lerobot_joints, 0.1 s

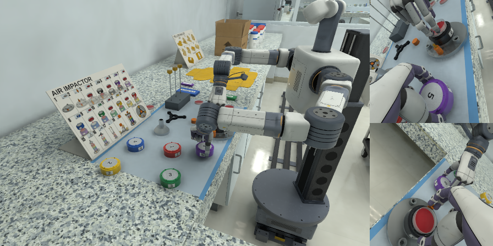R joints 91 5 -88 84 92 -56 -2, 497 179 79, 0 0 -100, 17 99 0, 63, tips 15 8 124, 24 86 125, 6 86 125, -10 41 63, -21 39 59. L joints 86 62 -87 77 123 -75 -71, 563 351 33, 0 0 -100, -17 99 0, 66, tips 15 -7 124, 24 -88 126, 6 -88 125, -10 -40 61, -21 -40 55. Torso joints 549. Base. Camera 589 1097 567, 6 -87 -49, -100 -7 0
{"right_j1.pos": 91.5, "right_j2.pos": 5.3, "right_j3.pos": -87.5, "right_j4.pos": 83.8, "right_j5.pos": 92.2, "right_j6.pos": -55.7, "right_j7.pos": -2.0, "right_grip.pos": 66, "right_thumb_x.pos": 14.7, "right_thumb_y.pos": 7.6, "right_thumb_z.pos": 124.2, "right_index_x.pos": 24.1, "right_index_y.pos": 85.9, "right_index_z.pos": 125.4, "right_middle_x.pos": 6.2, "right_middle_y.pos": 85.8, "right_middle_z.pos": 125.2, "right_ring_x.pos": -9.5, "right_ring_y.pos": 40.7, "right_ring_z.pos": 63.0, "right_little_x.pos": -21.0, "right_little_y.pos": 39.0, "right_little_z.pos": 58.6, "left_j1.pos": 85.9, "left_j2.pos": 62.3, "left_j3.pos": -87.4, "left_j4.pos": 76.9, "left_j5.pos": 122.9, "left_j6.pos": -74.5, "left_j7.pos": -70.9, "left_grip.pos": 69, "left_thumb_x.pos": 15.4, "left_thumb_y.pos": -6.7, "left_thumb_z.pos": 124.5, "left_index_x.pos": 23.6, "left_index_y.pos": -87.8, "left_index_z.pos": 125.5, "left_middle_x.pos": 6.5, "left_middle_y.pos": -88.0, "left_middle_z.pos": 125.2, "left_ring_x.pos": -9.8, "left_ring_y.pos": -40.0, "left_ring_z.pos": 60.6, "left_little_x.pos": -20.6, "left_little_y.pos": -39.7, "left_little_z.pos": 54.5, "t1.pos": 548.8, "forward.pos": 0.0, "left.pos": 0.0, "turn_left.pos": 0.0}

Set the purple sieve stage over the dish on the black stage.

{"right_j1.pos": 93.1, "right_j2.pos": 10.4, "right_j3.pos": -87.1, "right_j4.pos": 88.3, "right_j5.pos": 94.3, "right_j6.pos": -56.5, "right_j7.pos": -2.5, "right_grip.pos": 66, "right_thumb_x.pos": 14.9, "right_thumb_y.pos": 7.1, "right_thumb_z.pos": 124.2, "right_index_x.pos": 24.1, "right_index_y.pos": 86.4, "right_index_z.pos": 125.4, "right_middle_x.pos": 6.1, "right_middle_y.pos": 86.3, "right_middle_z.pos": 125.2, "right_ring_x.pos": -9.5, "right_ring_y.pos": 40.4, "right_ring_z.pos": 64.3, "right_little_x.pos": -21.0, "right_little_y.pos": 39.0, "right_little_z.pos": 59.3, "left_j1.pos": 87.8, "left_j2.pos": 62.5, "left_j3.pos": -86.7, "left_j4.pos": 78.6, "left_j5.pos": 122.5, "left_j6.pos": -75.7, "left_j7.pos": -68.1, "left_grip.pos": 53, "left_thumb_x.pos": 16.1, "left_thumb_y.pos": -24.4, "left_thumb_z.pos": 123.5, "left_index_x.pos": 22.7, "left_index_y.pos": -78.9, "left_index_z.pos": 125.5, "left_middle_x.pos": 6.5, "left_middle_y.pos": -78.2, "left_middle_z.pos": 124.1, "left_ring_x.pos": -9.8, "left_ring_y.pos": -40.5, "left_ring_z.pos": 58.3, "left_little_x.pos": -20.6, "left_little_y.pos": -39.7, "left_little_z.pos": 52.7, "t1.pos": 549.3, "forward.pos": 0.0, "left.pos": -0.1, "turn_left.pos": 0.0}
